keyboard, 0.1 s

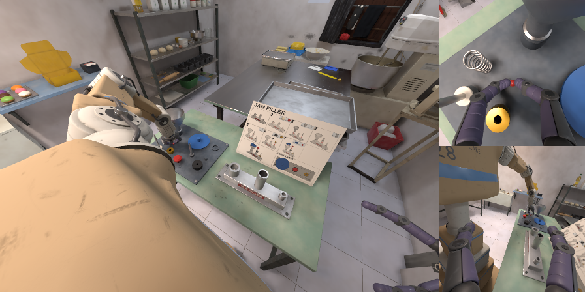R 309 342 59, -91 14 39, 36 -16 92, 126, tips 0 -74 146, 0 74 147. L -282 632 624, -16 88 44, 94 -1 35, 6, tips 0 13 146, 0 -10 146. Base. Head 54 47. Camera 1438, 0 73 69, 100 0 0

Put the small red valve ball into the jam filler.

L> d3 r9 s1 e2 x6
